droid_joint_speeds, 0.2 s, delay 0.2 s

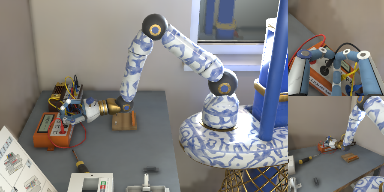R joints 18 45 4 121 -17 -71 82, 676 -85 101, 100 2 -8, 3 -99 16, 3, tips 0 -12 134, 5 4 132, -7 7 132. Torso joints 454. Base. Camera 690 1273 833, -22 -87 -44, -97 24 1

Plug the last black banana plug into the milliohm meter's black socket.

[0.01, 0.06, 0.00, -0.01, -0.01, -0.05, -0.01, 1.00, 0.000, 0.000, 0.000, 0.000, 0.000, 0.000, 0.000, 0.000, 0.000, 0.000, 0.000, 0.000, 0.00]
